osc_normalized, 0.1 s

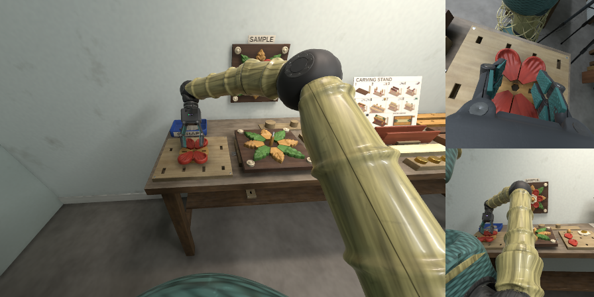R 596 305 38, -60 -24 -77, -36 93 -1, 62. Camera 133 26 405, 76 24 -60, 30 -96 0

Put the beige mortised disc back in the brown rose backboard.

[0.000, 0.000, 0.000, 0.000, 0.000, 0.000, -0.32]
